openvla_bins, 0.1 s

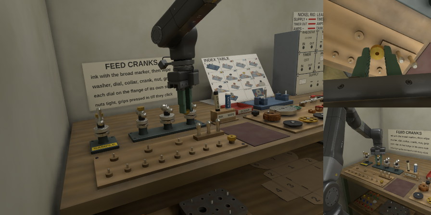R 77 3 647, 8 97 22, 63 -23 74, 23. Camera 1129, -8 -97 -22

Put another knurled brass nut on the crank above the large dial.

122 122 138 127 114 125 35
